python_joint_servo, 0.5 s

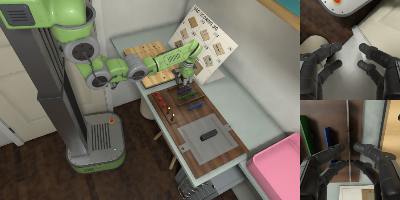R joints -15 12 53 34 43 -123 -47, 573 -67 926, 0 0 -100, -25 97 0, 13, tips 18 -15 147, 18 14 147, -18 14 146, -18 -14 147. L joints 6 -35 11 77 153 63 130, 169 241 600, -2 13 -99, -84 53 9, 29, tips 18 23 147, 18 -22 147, -18 -22 147, -18 23 147. Torso joints 781. Base. Camera 166 -769 1817, 18 55 -81, 98 -20 8
right.servo_j([-0.257, 0.208, 0.931, 0.591, 0.747, -2.149, -0.823])
right.gripper.move(0.013)
right.move_thumb(0.018, -0.015, 0.147)
right.move_index(0.018, 0.014, 0.147)
right.move_middle(-0.018, 0.014, 0.146)
right.move_ring(-0.018, -0.014, 0.147)
left.servo_j([0.102, -0.608, 0.196, 1.344, 2.674, 1.104, 2.270])
left.gripper.move(0.029)
left.move_thumb(0.018, 0.023, 0.147)
left.move_index(0.018, -0.022, 0.147)
left.move_middle(-0.018, -0.022, 0.147)
left.move_ring(-0.018, 0.023, 0.147)
torso.move(0.781)
base.move(0.000, 0.000, 0.000)

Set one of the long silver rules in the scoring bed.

right.servo_j([-0.258, 0.213, 0.899, 0.595, 0.725, -2.111, -0.844])
right.gripper.move(0.000)
right.move_thumb(0.018, -0.005, 0.147)
right.move_index(0.018, 0.005, 0.147)
right.move_middle(-0.018, 0.006, 0.146)
right.move_ring(-0.018, -0.005, 0.147)
left.move_thumb(0.018, 0.023, 0.146)
left.move_index(0.018, -0.023, 0.146)
left.move_middle(-0.018, -0.023, 0.146)
left.move_ring(-0.018, 0.023, 0.146)
